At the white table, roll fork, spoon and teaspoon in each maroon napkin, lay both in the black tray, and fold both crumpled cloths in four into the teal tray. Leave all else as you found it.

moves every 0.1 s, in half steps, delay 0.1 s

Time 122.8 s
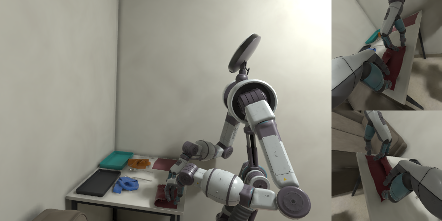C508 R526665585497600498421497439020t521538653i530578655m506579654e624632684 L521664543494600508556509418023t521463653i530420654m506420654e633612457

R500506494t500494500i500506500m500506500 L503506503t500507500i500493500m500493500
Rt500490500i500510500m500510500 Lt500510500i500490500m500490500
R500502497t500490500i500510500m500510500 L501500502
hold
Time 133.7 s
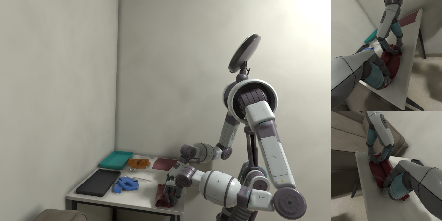C508 R522669582498600498421497439000t522554650i530567652m506570653e622634681 L519668546495600508556509417000t522448651i529430654m506430653e630615460

R497502497t501507497m500498500 L498508504t501491497i500508497m500502499
R497502497m500498500 L498508504
Rt501508497i499493498 Lt501492497i500507497m500502499
Lm500502500
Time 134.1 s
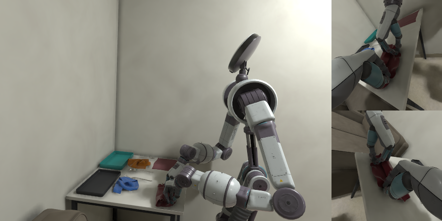C508 R522669581497600498421497439000t521554650i529567653m506567652e621634680 L519669547494600508556510417000t521444650i530432653m506433652e630615460

Rm500499500
Ri500493497 Lt502493498
Ri500492497
Rt502509497m500499499
Li499508498
hold
Rm500499500 Lt502493497
Lt502492497i500508497m501502500
hold
hold
Lm500502499
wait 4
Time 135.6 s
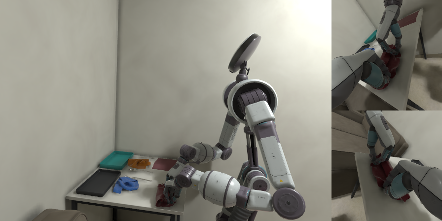C508 R522669581497600498421497439000t521555650i530567653m506566652e621634680 L518668547494600508556510418000t521444650i530432654m506434653e630615460

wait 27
R501496502 L500500497
R503490503 L502494496
R501484504 L502488496
R503482503 L502484496e500498497
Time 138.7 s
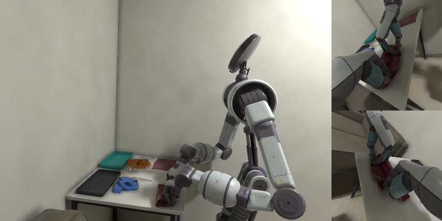C508 R522668582498600498421497439000t521555650i530568653m506566652e621634681 L519668546494600508556510417000t521444650i530433654m506434653e630615459

R503480503 L500482494i499508497e499496496
R502480506 L500480494e499494493
R499476508 L499476493e497492490
R504480507t500493503i500503502m500503503 L501480492t501508503i500498501m500498502e497492490
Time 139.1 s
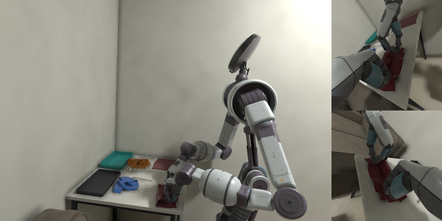C508 R522663583497600498421496439000t521555650i530568653m506566652e621633682 L519663545494600508556510418000t521444650i530432654m506434652e630613458

R502486506t500496503i500499502m500499503 L500486494t501505503i500502501m500501502e498494494
Rt500498502i500498501m500498502 Lt501504503m500502502e499498498
Rt501500501m500499500 Lt501499501i500505500m500504500
Rt501507498i500494498m500497498 Lt501497499i500504499m500501499
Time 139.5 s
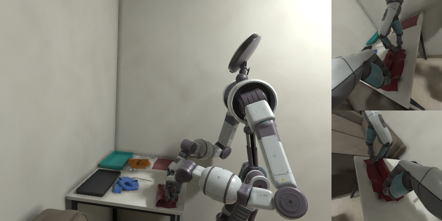C508 R523661584497600498421497439000t521551653i530567655m506565655e620633683 L519661544494600508556510417000t521450653i530433655m506435655e630613457

Rt502514495i500490496m500495497 Lt501490496i500508497m500503498
Rt502516494i500489496 Lt501493498i500505498m500502499
Rt501508498i500494498m500498500 Lt501497499i500503499m500501500
R500500500t501501500i499498499m500501501e508504491 L500500500
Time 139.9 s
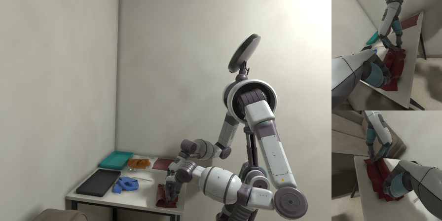C508 R523661584497600498421497439000t521553652i530566655m506563653e620633683 L519661544494600508556510417000t521448653i530435655m506437654e630613457

Re525514468
Rt500501499i500498499e541522444
Re549526432
R500498497e548522427
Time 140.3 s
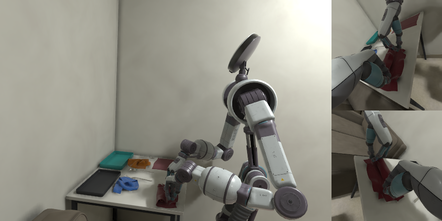C508 R523661584498600498421497439000t521552653i530566655m506564654e627637673 L519661544494600508556510417000t521449653i530434655m506437654e630613457

R500500500e546520424
Re543516424 Lt500497499i500502499
hold
Re510502478
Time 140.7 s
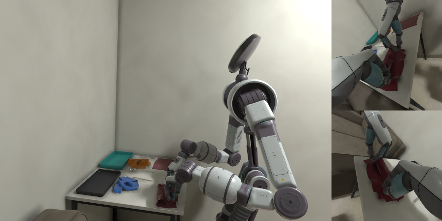C508 R523661584498600497421496439000t521552653i530566654m506564654e635640660 L519661544494600508556510417000t521449653i531434655m506437654e630613457

hold
hold
hold
hold
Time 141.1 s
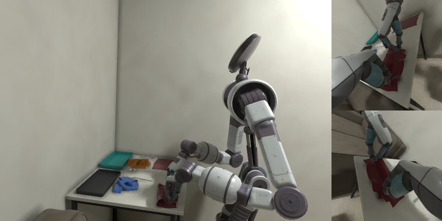C508 R523661584498600498421497439000t521552653i530566654m506564654e636640659 L519661544494600508556510417000t521449653i531434655m506437654e630613457

R502500499500494500500t501502500 L503500500500506500500t501498499m500499500
R503502497500486500500t501499500i499500500m500502500 L504502502500514500500t500501500i499500500m500498500
R503504497500478500500t501494500i499504500m500507500 L504504502497522500500t500506500i500495500m500493500
R505506496500472500500t500497500i500501500m500504500 L504504502497526500500t500503501i499498500m500496501
